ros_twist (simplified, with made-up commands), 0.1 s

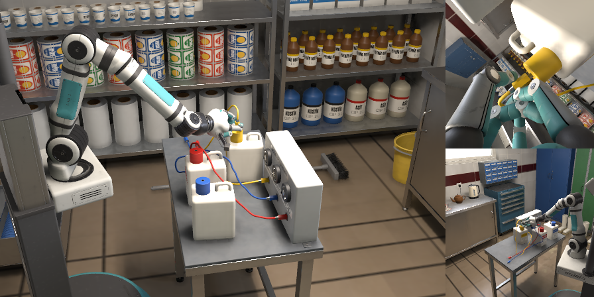R 632 -139 229, 90 26 -35, -28 96 0, 21, tips 0 -19 147, -15 4 116, 7 13 145, -12 17 147, 21 8 90. Base. Camera -238 -1560 1071, 43 75 -49, 87 -50 -1

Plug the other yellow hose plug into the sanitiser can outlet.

twist: {linear: {x: -0.003, y: -0.001, z: 0.000}, angular: {x: 0.00, y: 0.00, z: 0.00}}
gripper: {position: 0.000}
thumb: {thumb_x: 0.000, thumb_y: 0.000, thumb_z: 0.000}
index: {index_x: 0.000, index_y: 0.000, index_z: 0.000}
middle: {middle_x: -0.011, middle_y: -0.043, middle_z: 0.000}
ring: {ring_x: 0.049, ring_y: -0.062, ring_z: -0.037}
little: {little_x: 0.000, little_y: 0.000, little_z: 0.000}
cmd_vel: {linear: {x: 0.000, y: 0.000}, angular: {z: 0.00}}
